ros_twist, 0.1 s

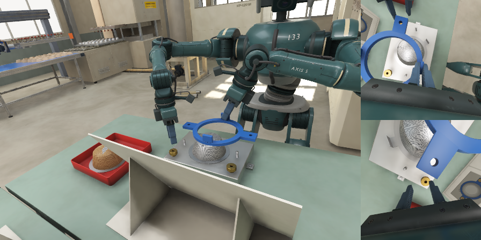R 538 -253 94, 6 8 -100, 71 69 10, 42. L 441 -88 161, 1 -42 -91, -100 -1 -1, 7. Base. Camera 1037 129 478, -74 -50 -45, -51 85 -11

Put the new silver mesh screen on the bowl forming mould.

right_twist: {linear: {x: 0.021, y: 0.035, z: -0.022}, angular: {x: -0.14, y: 0.11, z: 0.65}}
right_gripper: {position: 0.042}
left_twist: {linear: {x: -0.083, y: -0.135, z: -0.120}, angular: {x: 0.00, y: 0.00, z: 0.00}}
left_gripper: {position: 0.000}
cmd_vel: {linear: {x: 0.000, y: 0.000}, angular: {z: 0.00}}
